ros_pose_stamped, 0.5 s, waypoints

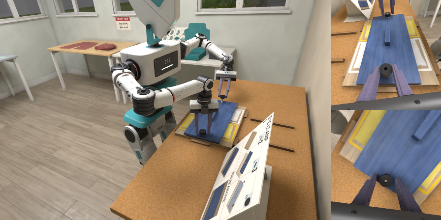R 423 -85 60, 0 0 -100, 80 60 0, 49. L 352 289 83, 23 -73 -65, -95 -30 0, 33. Base. Camera 835 -829 679, -57 65 -50, 77 63 -6
right_pose: {position: {x: 0.4235, y: -0.0848, z: 0.0603}, orientation: {x: -0.448, y: -0.894, z: 0.002, w: 0.001}}
right_gripper: {position: 0.0487}
left_pose: {position: {x: 0.3517, y: 0.2893, z: 0.0827}, orientation: {x: 0.732, y: -0.536, z: 0.339, w: 0.248}}
left_gripper: {position: 0.0330}
base: {forward: 0.0000, left: 0.0000, turn_left: 0.000}

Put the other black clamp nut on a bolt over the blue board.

right_pose: {position: {x: 0.4245, y: -0.0852, z: 0.0585}, orientation: {x: -0.452, y: -0.892, z: 0.001, w: 0.001}}
left_pose: {position: {x: 0.3517, y: 0.2894, z: 0.0775}, orientation: {x: 0.731, y: -0.536, z: 0.342, w: 0.247}}
left_gripper: {position: 0.0000}
